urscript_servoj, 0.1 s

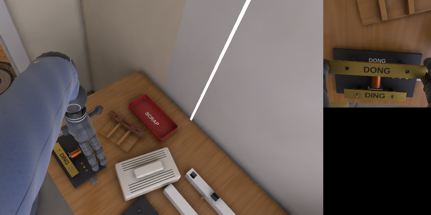R joints 119 29 -121 125 -63 12 -113, 608 -101 52, 0 0 -100, 42 -91 0, 152, tips 0 -96 174, 15 94 176, -15 95 176. Torso joints 459. Base. Camera 655 -484 784, 29 52 -80, 94 -29 15
servoj([2.0740, 0.5095, -2.1096, 2.1830, -1.1001, 0.2036, -1.9689])
rq_move(0)
set_thumb([0.000, -0.096, 0.174])
set_index([0.015, 0.094, 0.176])
set_middle([-0.015, 0.095, 0.176])
set_torso([0.459])
set_base([0.000, 0.000, 0.0000])

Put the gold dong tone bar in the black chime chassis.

servoj([2.0587, 0.5103, -2.1139, 2.1876, -1.0924, 0.1722, -1.9660])
set_thumb([0.000, -0.082, 0.180])
set_index([0.015, 0.083, 0.180])
set_middle([-0.015, 0.084, 0.180])
set_base([0.000, 0.000, 0.0002])
